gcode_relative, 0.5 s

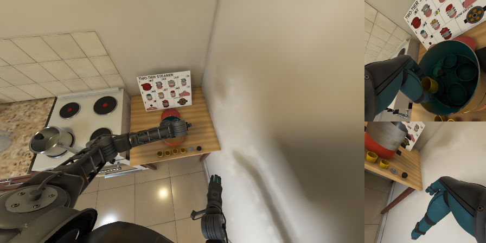R 267 -132 978, 16 -15 -98, 97 20 13, 96, tips 15 -12 123, 21 106 124, 4 106 125, -13 107 122. L 449 253 986, -24 11 -96, -45 -89 1, 21, tips 15 -22 124, 16 -70 125, 6 -45 64, -11 -42 58. Base. Head 25 63. Camera 217 27 1740, 41 19 -89, 43 -90 0

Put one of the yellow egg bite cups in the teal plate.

T2 G91 G1 X-1.0 Y-1.1 Z-8.9 A0.7 B-0.2 C0.1 S5.3
